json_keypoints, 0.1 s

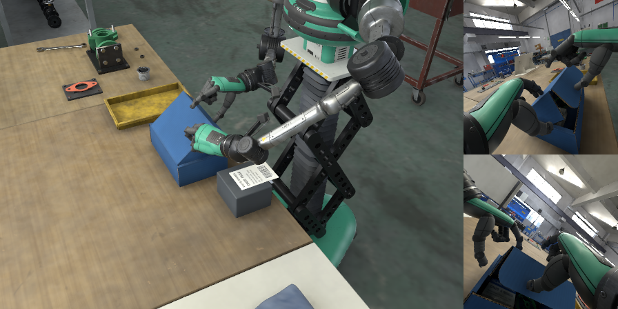R 444 65 175, 71 -1 -71, 71 -1 71, 55, tips 15 -1 124, 15 94 125, 6 44 74, -10 41 66, -21 39 59. L 482 140 125, -6 -62 -78, -60 65 -47, 65, tips 15 -6 124, 23 -85 125, 7 -87 125, -10 -40 66, -22 -39 59. Base. Camera 884 1063 893, -36 -69 -63, -89 46 0
{"right": {"points": [359.2, 66.0, 259.4, 417.7, 65.5, 148.2, 470.4, 65.0, 201.0], "thumb": [15.1, -0.8, 124.0], "index": [14.8, 93.8, 125.4], "middle": [6.4, 43.7, 74.0], "ring": [-9.5, 40.5, 65.5], "little": [-21.1, 39.0, 59.3]}, "left": {"points": [488.7, 214.8, 218.8, 456.5, 168.0, 104.9, 507.2, 112.8, 144.9], "thumb": [15.2, -6.4, 124.1], "index": [23.1, -85.3, 125.4], "middle": [6.5, -87.5, 125.4], "ring": [-9.9, -40.1, 65.6], "little": [-21.6, -38.8, 59.5]}, "base": [0.0, 0.0, 0.000]}

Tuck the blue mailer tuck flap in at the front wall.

{"right": {"points": [371.9, 66.5, 239.9, 430.5, 65.9, 128.6, 483.2, 65.5, 181.5], "thumb": [14.8, -1.0, 124.0], "index": [14.6, 94.3, 125.3], "middle": [6.4, 43.7, 74.1], "ring": [-9.6, 40.6, 65.0], "little": [-20.9, 38.9, 59.3]}, "left": {"points": [484.1, 215.8, 214.5, 454.7, 168.3, 100.3, 503.8, 114.0, 141.0], "thumb": [15.1, -6.6, 124.1], "index": [23.3, -84.5, 125.4], "middle": [6.5, -87.0, 125.1], "ring": [-9.9, -40.1, 65.5], "little": [-21.3, -38.8, 59.2]}}
